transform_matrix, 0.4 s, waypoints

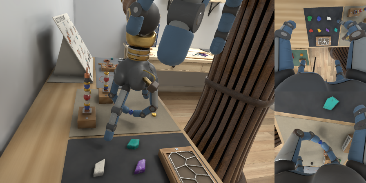R 680 41 26, 0 0 -100, 53 -85 0, 12, tips 0 -16 162, 130 0 169, 0 16 162, -136 0 166. L 753 279 292, 11 -4 -99, 38 -92 8, 195, tips 0 110 179, 110 0 179, 0 -110 179, -110 0 179. Camera 952 411 319, -55 -72 -42, -82 56 12
right matrix: 0.846 0.533 0.002 0.680 0.533 -0.846 -0.002 0.041 0.000 0.003 -1.000 0.026; gripper: 0.012; thumb: 0.000 -0.016 0.162; index: 0.130 0.000 0.169; middle: 0.000 0.016 0.162; ring: -0.136 0.000 0.166
left matrix: 0.920 0.376 0.110 0.753 0.383 -0.923 -0.044 0.279 0.085 0.083 -0.993 0.292; gripper: 0.195; thumb: 0.000 0.110 0.179; index: 0.110 0.000 0.179; middle: 0.000 -0.110 0.179; ring: -0.110 0.000 0.179

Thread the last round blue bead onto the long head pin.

right matrix: 0.737 0.676 0.005 0.681 0.676 -0.737 0.000 0.014 0.004 0.003 -1.000 0.114; gripper: 0.009; thumb: 0.000 -0.014 0.161; index: 0.126 0.000 0.172; middle: 0.000 0.014 0.160; ring: -0.135 0.000 0.166
left matrix: 0.920 0.376 0.112 0.752 0.383 -0.923 -0.044 0.279 0.086 0.084 -0.993 0.292
